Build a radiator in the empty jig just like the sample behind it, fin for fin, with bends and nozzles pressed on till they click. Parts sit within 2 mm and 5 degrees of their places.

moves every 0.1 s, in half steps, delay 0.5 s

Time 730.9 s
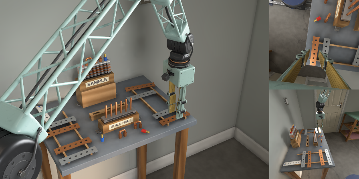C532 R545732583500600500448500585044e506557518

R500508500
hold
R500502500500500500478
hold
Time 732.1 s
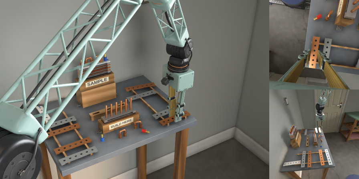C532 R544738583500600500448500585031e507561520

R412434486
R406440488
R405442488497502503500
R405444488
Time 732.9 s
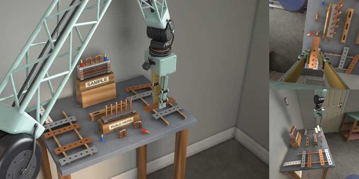C532 R521714580502600502448499585031e487534513

R403488489497502503500
R432512492
R464528494
R489530498
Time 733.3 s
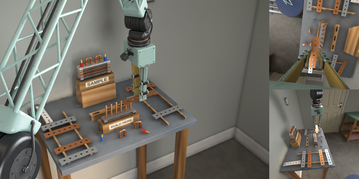C532 R499703577502600502449499586031e472522510

R498516500
R500506500
hold
hold
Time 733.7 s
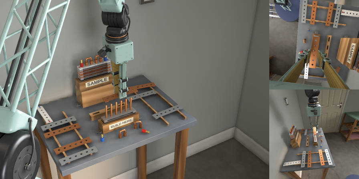C532 R482702575502600501449501586031e463521511

hold
R502510501498498500500
R505524503
R503534503
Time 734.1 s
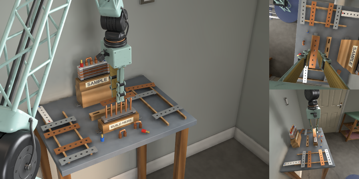C532 R481706575500600500449500586031e463522512

R500538500
R500550498
R500566498
R498556500
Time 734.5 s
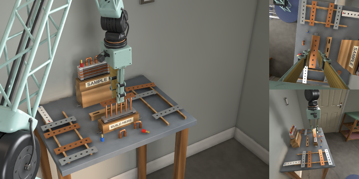C532 R482708575500600499449501586031e464524514

R498536499
R500514500
R500506500
hold
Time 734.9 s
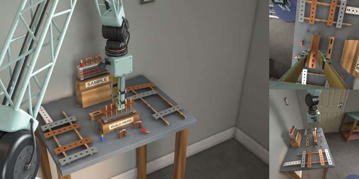C532 R482719575500600499449501586031e466532520

hold
R500500500498500500513
hold
hold
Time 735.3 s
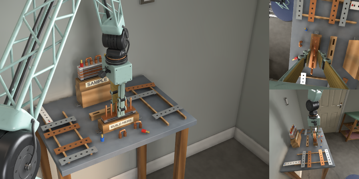C532 R481725575500600499449501586031e466536522

hold
hold
hold
R500492500
R500476500
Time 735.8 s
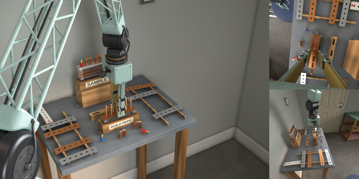C532 R481724575500600499449501586035e466536522

R504452501
R509428504
R527418510
R550426519500498500500
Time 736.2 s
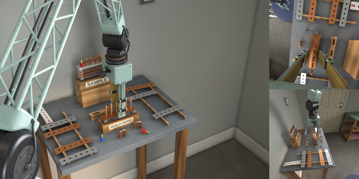C532 R481724575500600499449501586044e466535522

R573454528
R588486532
R595514535
R595532535500498500500
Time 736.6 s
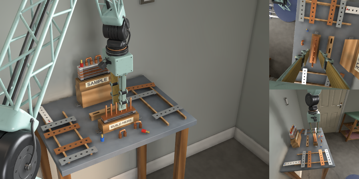C532 R484710576500600499449501586044e466526515

R590540534
R590546532
R588554532
R584558531505498497500
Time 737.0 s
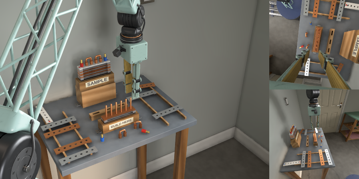C532 R502705582499600499448501585044e476529514

R579562528
R572566524
R554562520
R529550511
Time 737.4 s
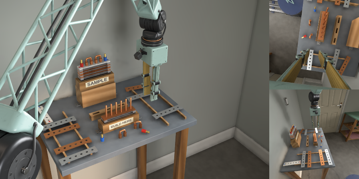C532 R521714589498600498447501585044e489543519

R512532505
R504520501
R500512498
R500504500
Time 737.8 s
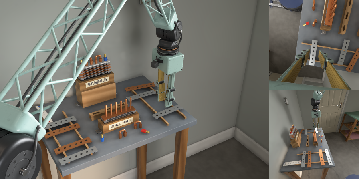C532 R536727595498600499446500584044e499558523

hold
hold
hold
R498510500
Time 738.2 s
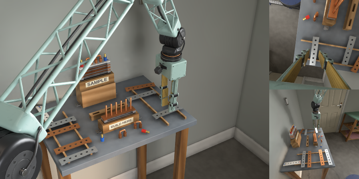C532 R537732595499600500446500584044e500561524

R498520500500498500500
R500524500
R500520500
R500512500
R500506500
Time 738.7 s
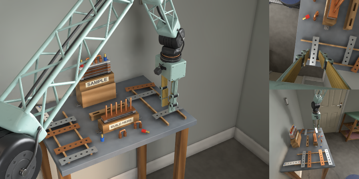C532 R537732595500600500446500584044e500562524

R500502500
R500500500500500500478
hold
hold
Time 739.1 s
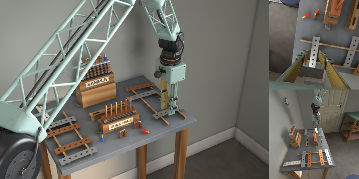C532 R537737595500600500446500584044e500565526

hold
hold
hold
R500498500
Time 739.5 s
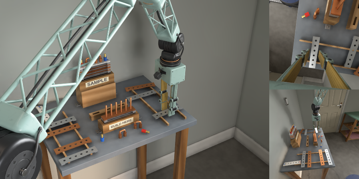C532 R537737595500600500446500584039e500565526

R500486500
R500468500
R496440499
R486418495
R471408489498502500500
R457412484
